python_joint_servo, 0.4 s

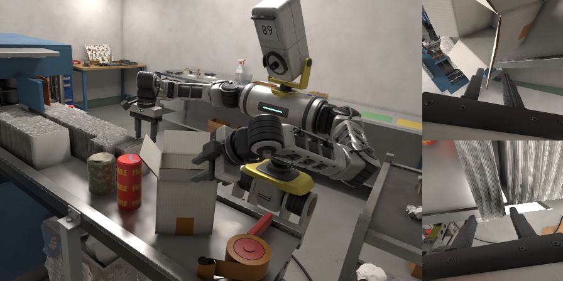R joints 68 71 -53 111 -91 108 28, 387 -347 142, 0 0 -100, 16 -99 0, 60. L joints 84 26 -60 59 114 -85 -2, 569 69 234, -2 -76 -65, 58 52 -63, 34. Torso joints 471. Base. Camera 1035 467 541, -74 -58 -36, -64 76 10
right.servo_j([1.191, 1.243, -0.930, 1.944, -1.585, 1.878, 0.495])
right.gripper.move(0.060)
left.servo_j([1.467, 0.459, -1.048, 1.031, 1.988, -1.479, -0.033])
left.gripper.move(0.034)
torso.move(0.471)
base.move(0.000, 0.000, 0.000)

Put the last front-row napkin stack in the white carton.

right.servo_j([1.151, 1.256, -0.947, 1.956, -1.609, 1.826, 0.490])
right.gripper.move(0.055)
left.servo_j([1.499, 0.481, -1.027, 1.000, 2.002, -1.538, -0.045])
